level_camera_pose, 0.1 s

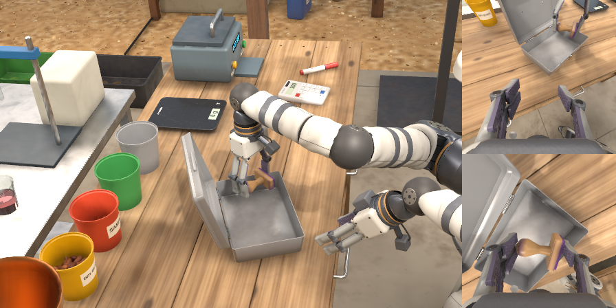R -20 950 1183, 2 100 -2, 70 0 72, 77. L 145 900 938, -58 71 40, 57 0 82, 70. Camera 1047, -5 59 81, 100 8 0
R495738546502600498570500572077 L536725484442571540557500582070

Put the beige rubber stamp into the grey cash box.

R496743542503600497561500579067
